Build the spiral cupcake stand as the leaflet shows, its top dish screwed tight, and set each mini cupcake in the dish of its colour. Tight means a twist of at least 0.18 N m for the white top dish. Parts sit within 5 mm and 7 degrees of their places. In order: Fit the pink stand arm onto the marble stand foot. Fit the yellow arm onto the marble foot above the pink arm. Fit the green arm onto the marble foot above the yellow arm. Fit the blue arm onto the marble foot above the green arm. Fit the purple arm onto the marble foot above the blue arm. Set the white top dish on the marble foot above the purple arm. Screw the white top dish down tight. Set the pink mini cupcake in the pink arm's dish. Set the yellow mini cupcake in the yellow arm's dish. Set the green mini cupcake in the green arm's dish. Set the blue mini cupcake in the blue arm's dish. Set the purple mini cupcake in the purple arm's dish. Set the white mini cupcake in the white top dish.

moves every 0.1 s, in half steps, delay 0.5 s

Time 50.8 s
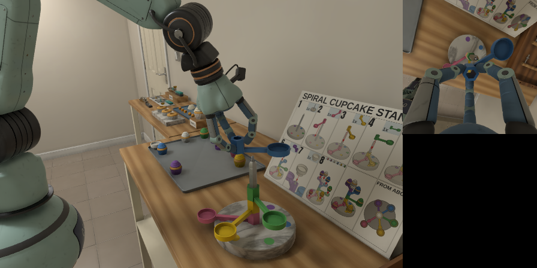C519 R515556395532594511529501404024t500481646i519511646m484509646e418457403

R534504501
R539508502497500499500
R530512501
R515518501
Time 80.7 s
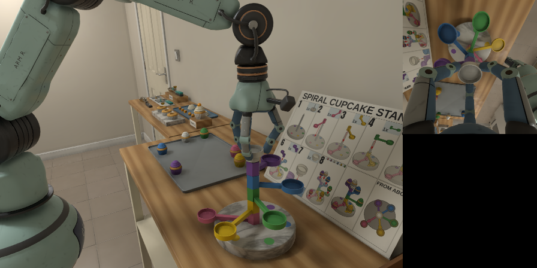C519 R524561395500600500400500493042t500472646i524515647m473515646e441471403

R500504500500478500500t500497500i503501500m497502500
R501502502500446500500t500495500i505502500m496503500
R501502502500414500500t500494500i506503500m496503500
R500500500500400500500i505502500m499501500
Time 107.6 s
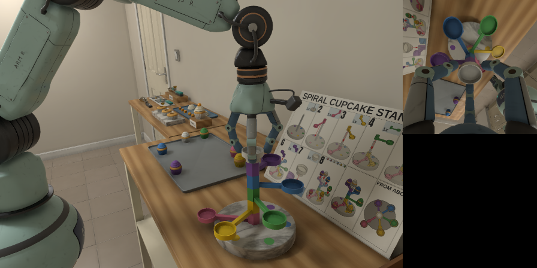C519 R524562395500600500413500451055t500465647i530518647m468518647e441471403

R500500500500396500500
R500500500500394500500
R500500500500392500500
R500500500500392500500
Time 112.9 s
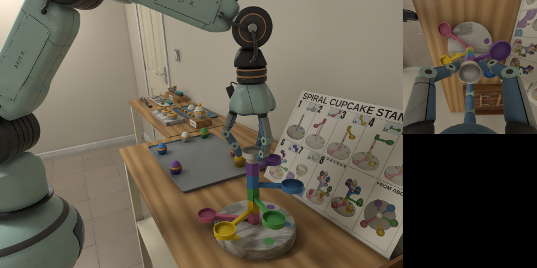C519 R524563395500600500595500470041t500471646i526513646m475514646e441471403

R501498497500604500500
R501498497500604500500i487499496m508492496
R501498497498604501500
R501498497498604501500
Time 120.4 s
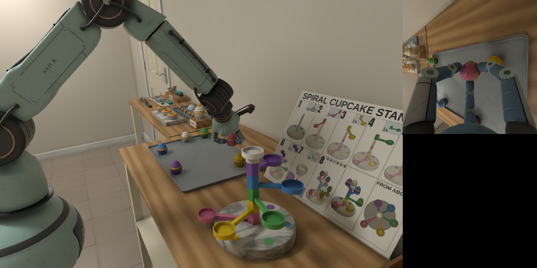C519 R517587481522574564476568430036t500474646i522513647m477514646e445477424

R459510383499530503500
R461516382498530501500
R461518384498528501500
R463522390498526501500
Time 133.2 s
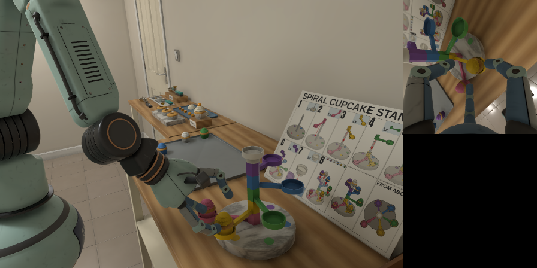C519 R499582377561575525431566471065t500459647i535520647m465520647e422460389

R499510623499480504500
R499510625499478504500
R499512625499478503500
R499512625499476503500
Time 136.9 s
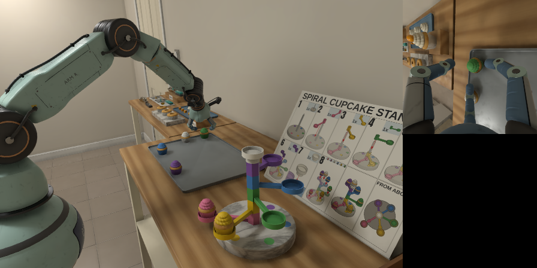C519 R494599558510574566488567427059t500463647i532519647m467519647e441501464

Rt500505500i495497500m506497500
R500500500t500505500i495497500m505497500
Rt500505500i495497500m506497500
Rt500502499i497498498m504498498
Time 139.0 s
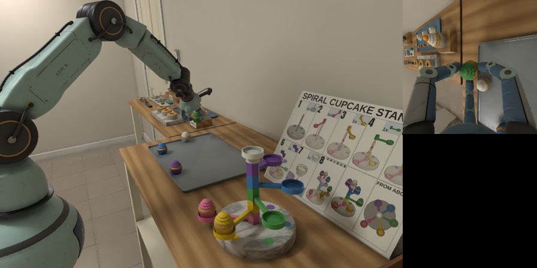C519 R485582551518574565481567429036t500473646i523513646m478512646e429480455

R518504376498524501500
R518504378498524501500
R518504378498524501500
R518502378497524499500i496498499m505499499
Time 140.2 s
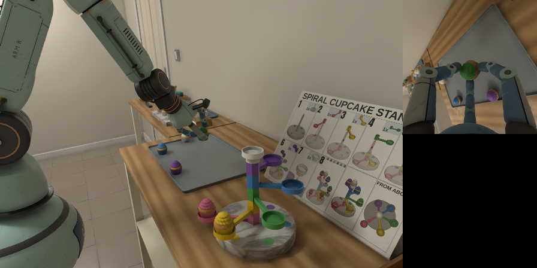C519 R494578471548574548447567448036t500474646i523513646m478513647e418459420

R520500377497526499500
R520500377497524499500
R520500375500524500500t500502500m504497499
R520500375500524500500
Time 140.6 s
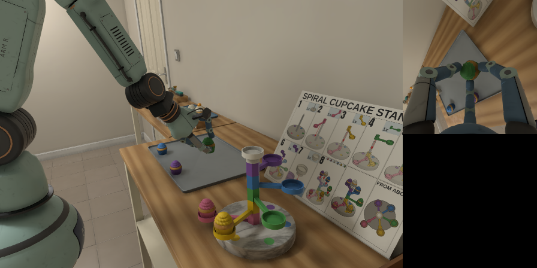C519 R498578444555574537438567459036t500474646i523513646m478513647e417457412

R521500379498522501500
R523498379498522501500
R528498381498522501500
R544500397497520499500
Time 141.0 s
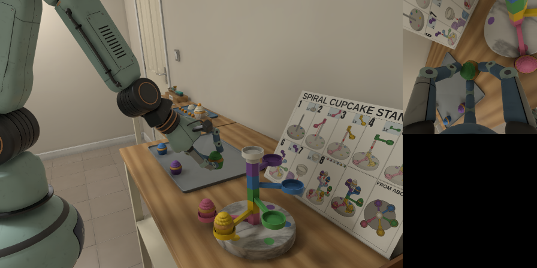C519 R502578417561574527432567471036t500474646i523513646m478513647e418457405

R561500418497516499500
R563498462500512500500
R555498501500510500500
R538498513
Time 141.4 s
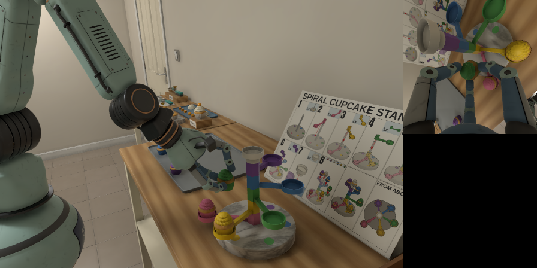C519 R507578390565575517428567482036t500474646i523513646m478512647e421459397

R518498509497504499500
R507500502
hold
hold
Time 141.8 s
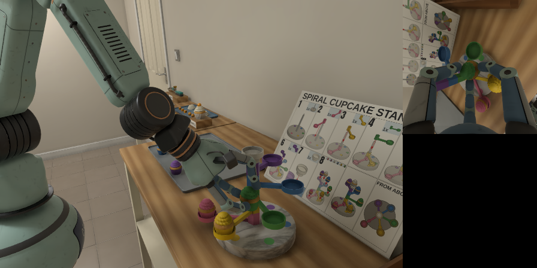C519 R519578377566575510426567490036t500474646i523513646m478512647e428463394

hold
hold
hold
hold
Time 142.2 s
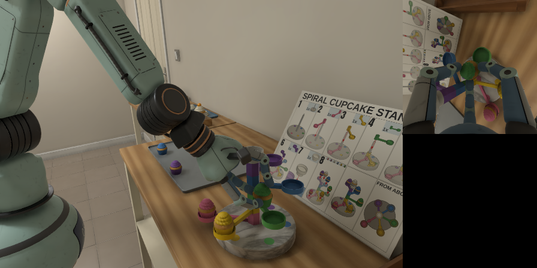C519 R523578378566574507426567491036t500474646i523513646m478512647e429463394

R512506485
R524512471
R522518472
R515522480
R508520491
R501516497500500500500
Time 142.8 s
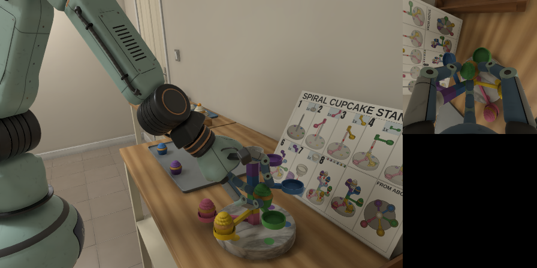C519 R525579376566574507426567491036t500474646i523513646m478512647e430464394

R500510500
hold
hold
R500500500502502499500i497499499m504499498
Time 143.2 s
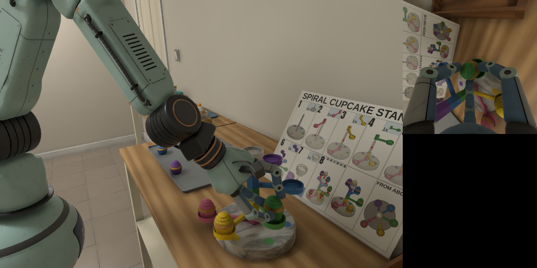C519 R527583372566574507426567491036t500474646i523513646m478512647e435468390

Rt500501500i499500500m501500500
R500498500t500499500i501501500m499501500
R498496501500498500500t500496500i503502500m497501500
R496494501t500494500i504502500m495502500
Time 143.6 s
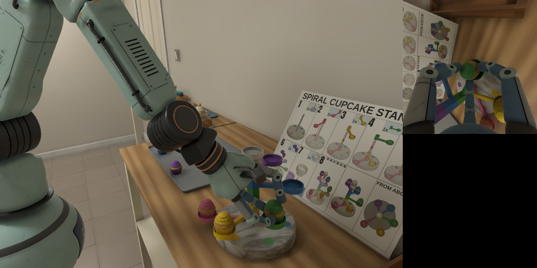C519 R527584372566575507426567491036t500474646i522513646m478512647e436468390

R494488500t500486500i512507500m487508500
R484468497t500489500m488507500
R472450499498498501500m492505499
R449446513497492503500
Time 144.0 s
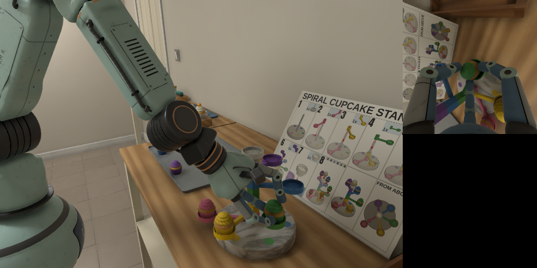C519 R527584372567574508426567492039t500472646i524514647m477513647e436468390

R430454530496486508500
R416474547495482510500
R407492563493476511500
R411500580494472513500
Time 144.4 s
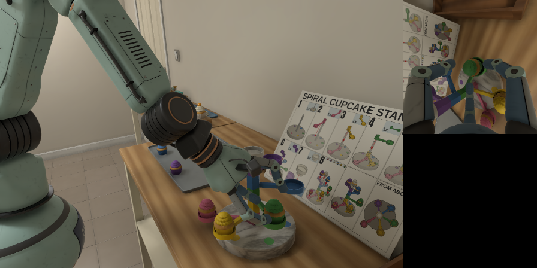C519 R524577372567574508426567491064t500460647i535520647m465520647e430464392

R423502591496470512500
R434502598496470512500
R441502602497468511500
R445502607497464509500
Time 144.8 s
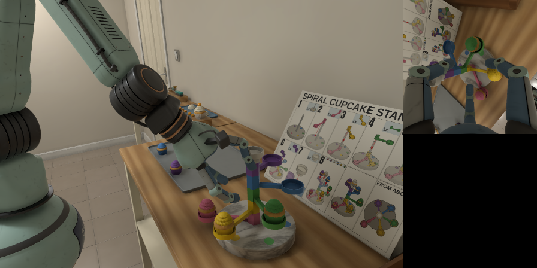C519 R506570382561578513425562478066t500459647i536520647m464520646e414456398

R448502610499464509500
R449502607501464508500
R449502607501462508500
R449500607503462508500
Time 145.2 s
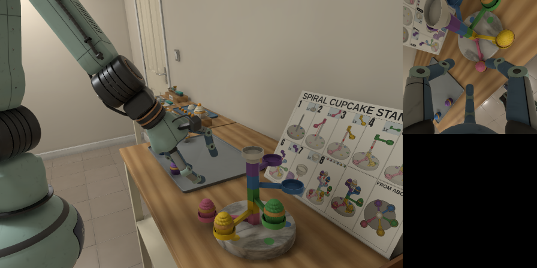C519 R491570403550583522427555459066t500459647i536520647m464520646e403452405

R450500609504462505500
R450500609504462505500
R449502612506462504500
R452506611507462502500
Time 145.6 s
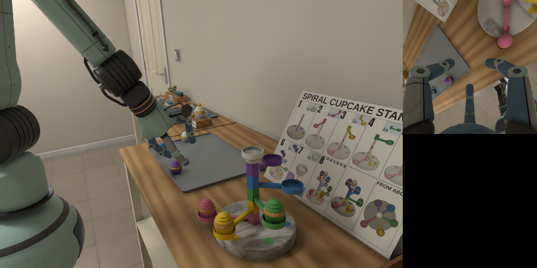C519 R479570427538586532437550440066t500459647i536520647m464520646e396451408

R458512609509462501500
R464520613511462501500
R468528614513464500500
R475536609512468498500
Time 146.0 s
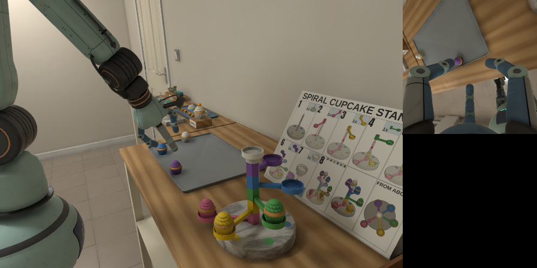C519 R468571451525587543455550426066t500459647i536520647m464520646e395451409

R478544613512468498500
R484548611514470497500
R486552610514472497500
R489552605513474496500
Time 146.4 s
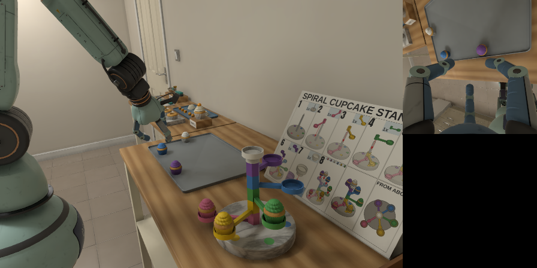C519 R459575475512584553476554419066t500459647i536520647m464520646e404453415

R488548597513476496500
R490538577509484497500
R494530557508488497500
R497518535
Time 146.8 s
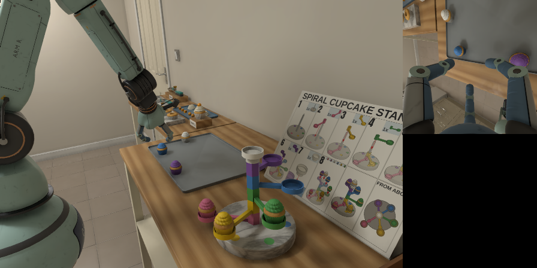C519 R454585499500579561495561421066t500459647i536520647m464520646e418461430

R497508518504498499500
R498502507
hold
hold
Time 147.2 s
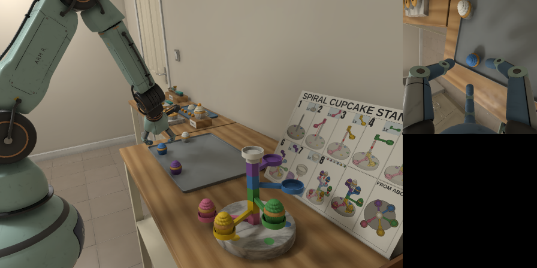C519 R452594516493575565507566425066t500459647i536520647m464520646e426471443

R501520510t500505500i496498500m504498500
R500540519
R500542519t500505500i496498500m504498500
R501536515t500505500i496497500m504498500
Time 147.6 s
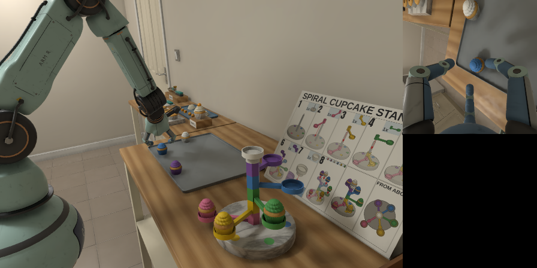C519 R452595519493574567508567426066t500459647i536520647m464520646e426472445

R499532509t500505500i496497500m504498500
R498526507t500505500i495497500m504498500
R499516504t500505500i495498500m504498500
Rt500505500i495498500m504498500
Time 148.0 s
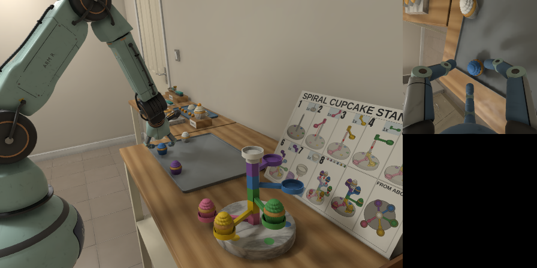C519 R452601522493574567508567426058t500464647i533519647m468519646e429477449

R500500500t500505500i495498500m504498500
Rt500505500i496497500m504498500
Rt500505500i495497500m504498500
Rt500501500i499499500m500499500
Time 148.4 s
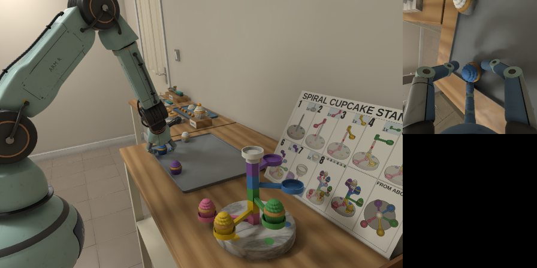C519 R451607523493574567508567426045t500471646i527515647m473516646e432481453

Rt500503499i495497498m504497499
Rm504497498
Rt500504499i494497498m506497498
hold
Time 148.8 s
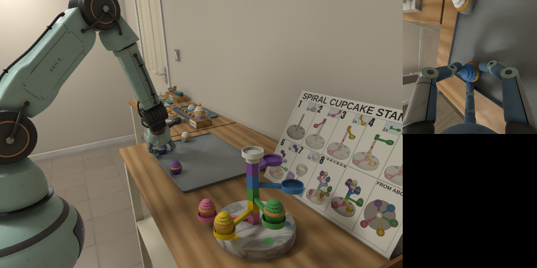C519 R451607523493574567508567426039t500475647i524514647m475515647e432481453

hold
R500464500
R500428500
R497402499500504500500
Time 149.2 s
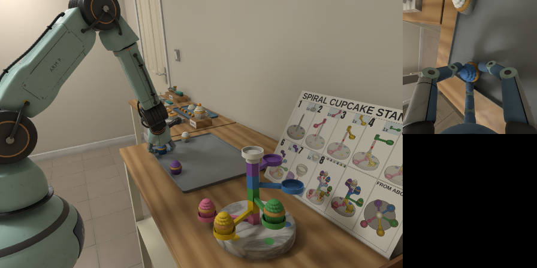C519 R451607523493574567508567426037t500475647i523513647m475514647e432481453

R497388499500508500500
R497380499500508500500
R497380499499508503500
R499382498499510503500
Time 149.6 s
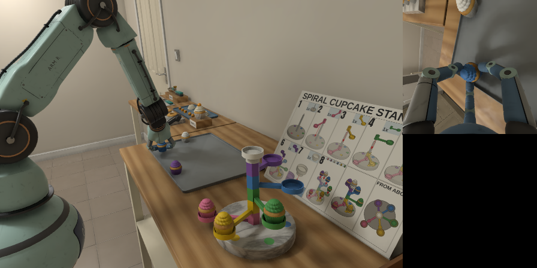C519 R452599523493574567508567426037t500476647i522514647m476514646e428476449

R503380495500510500500
R511386482500510500500
R522392463501512502500
R536418437501512502500
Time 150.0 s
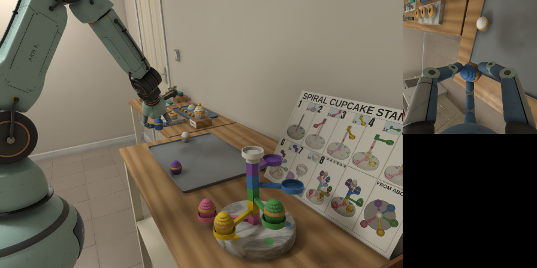C519 R451573523497574567503567426036t500476647i522514647m476514646e415462436

R548444417500512500500i497496499
R556472403498512501500
R559492398498512501500
R561500398500514500500
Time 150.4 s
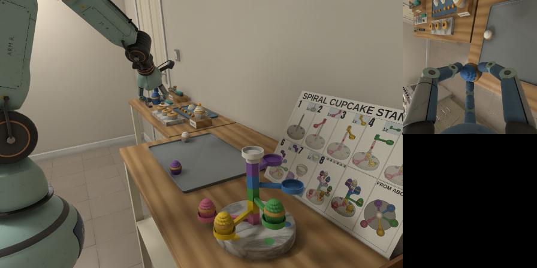C519 R455545517503574567496567426036t500476647i522513647m476514646e403454422

R562502395500514500500
R560504396498514501500
R564504394498514501500t500504498i495498498m503498499
R564502394500514500500
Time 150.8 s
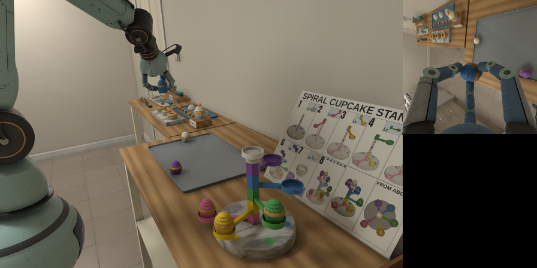C519 R466540498509574567490567427036t500476647i523513647m477514646e397452412

R564502394499514498500
R562504395497514499500
R562504395498514501500
R563502397500514500500
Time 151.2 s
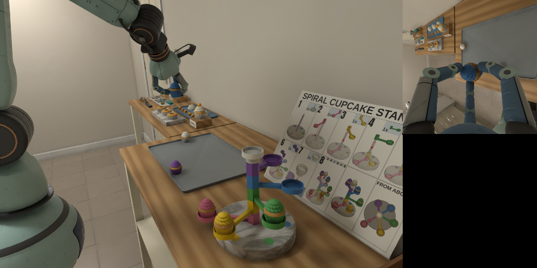C519 R479539475515574565482567428036t500476647i523513647m477514646e396452410

R565502396500514500500
R563502397500512500500
R564502394497512499500
R564502394497514499500
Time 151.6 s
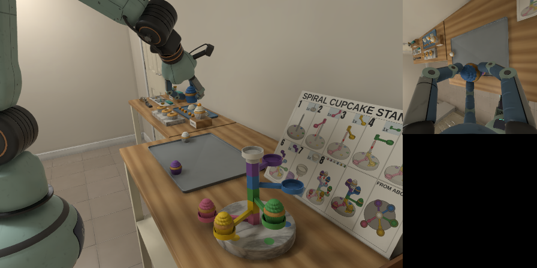C519 R495540449523574563474567431035t500476646i522513647m476514646e401452408

R562502395500514500500
R562502395500512500500
R564502394499512498500
R563506397499512498500
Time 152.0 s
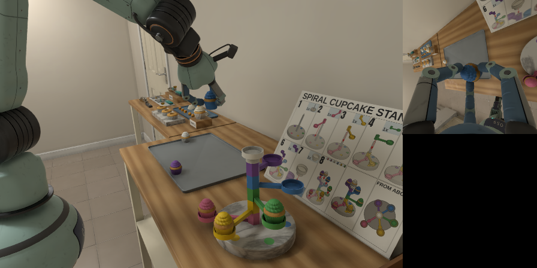C519 R507540429528574561469567433035t500477646i522513647m476514646e411455404

R560516400500512500500
R553544411500512500500i497496499m504497499
R545570426499512498500
R532592449499512498500
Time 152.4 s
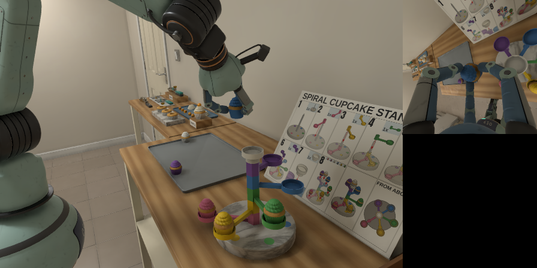C519 R521540405533574558463567436035t500477646i522513647m476514646e423460396

R516600473499510498500
R506584492497506499500
R500562500498504501500
R499536503500504500500t500503499i495497498
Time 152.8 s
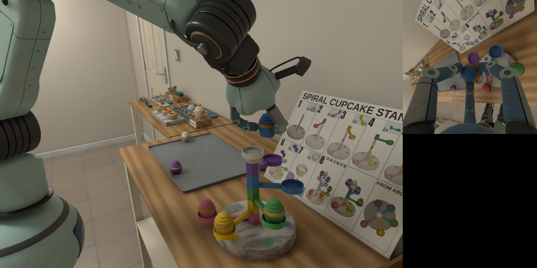C519 R533549385538574555457567440035t500476646i523513647m477514646e436469386

R498518501
R500506500
hold
hold
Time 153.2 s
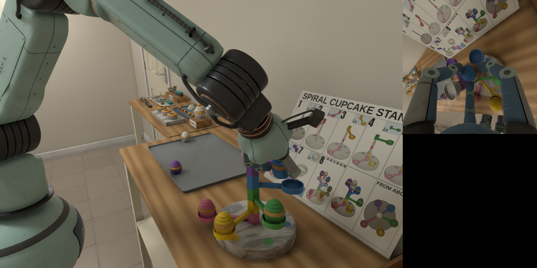C519 R535567382541574553454567442035t500476646i523513647m477514647e442475382

R500500500
hold
hold
hold
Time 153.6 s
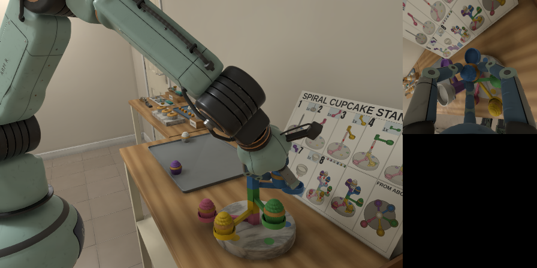C519 R535570382542574553454567442035t500476646i523513647m476514647e443476382

R513504513
R527508523
R534512527
R533512523
R522514516
R511520509
R506520504
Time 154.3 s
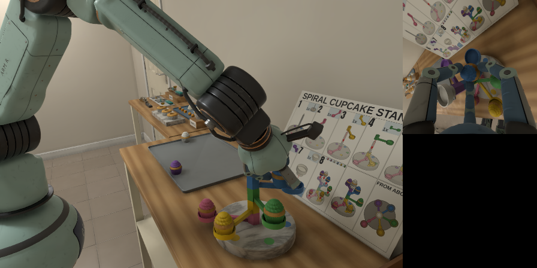C519 R537571384542574553454567442035t500476646i522513647m476514647e445477383

R503514501
R500508500
hold
hold
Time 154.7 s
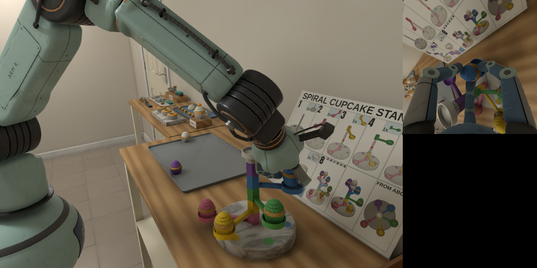C519 R542574388541574553454567442035t500476646i522513647m476514647e449480384

Ri495499498m504498498
Rt500502500i496499499m503499499
R500500500501502502500t500501500i499500500m501500500
R500500500501504502500t500499500i501500500m499501500
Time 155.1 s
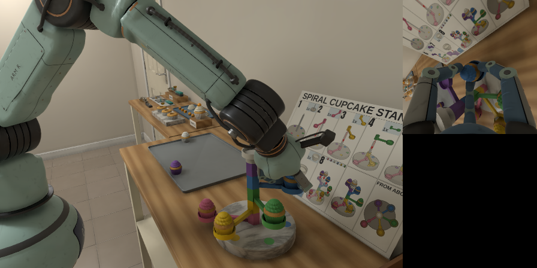C519 R543576388542574553454567442035t500476646i523512647m476513647e449481384

R500500500500502500500t500497500i503501500m497502500
R499498498499498498500t500495500i505503500m496502500
R497494497t500484500i513508500m488507500
R494490494t500486500i511507500m491506500
R482474483
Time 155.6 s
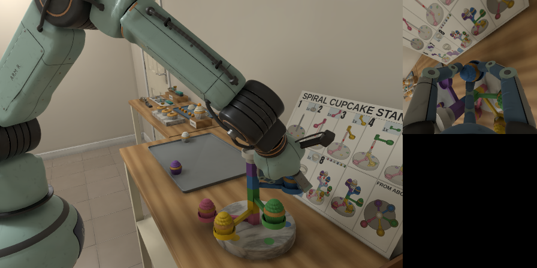C519 R543576388542574553453567443036t500476647i523513647m476514647e449481384

R468458473498498501500
R442446466496498501500
R421440471492498503500
R407452506487498504500
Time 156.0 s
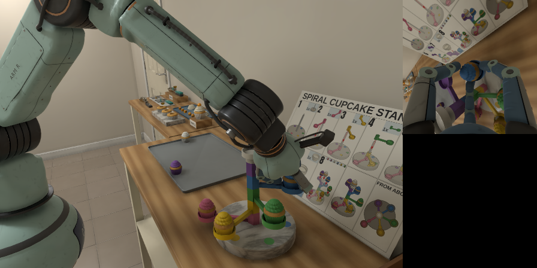C519 R542575387542574553454567442060t500462647i533518647m467519647e448480383

R403468545483496506500
R410484576475498506500
R417494593469498508500
R423498597467498509500
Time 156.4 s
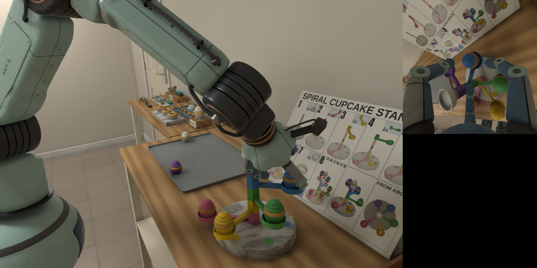C519 R531564381541576551454565440066t500459647i536520647m465521647e438471384

R428500595465498509500
R434500587469498508500
R441498581473498507500
R441500581477498508500
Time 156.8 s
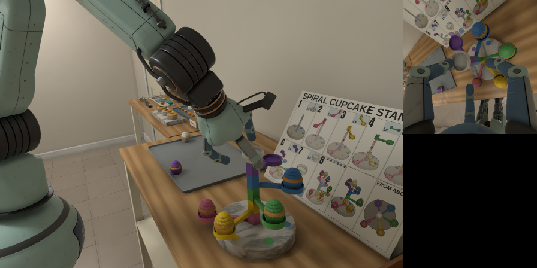C519 R513560392539584539452554431066t500459647i536520647m465521647e419458398

R437500584482498508500
R434500587490496508500
R429500591498494507500
R426500594506492506500
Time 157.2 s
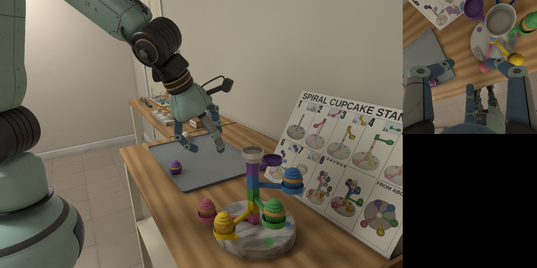C519 R498560412534592518451533419066t500459647i536520647m465521647e402452407

R428502594516492505500
R428504594525492504500
R430508595529490505500
R440524592528490503500
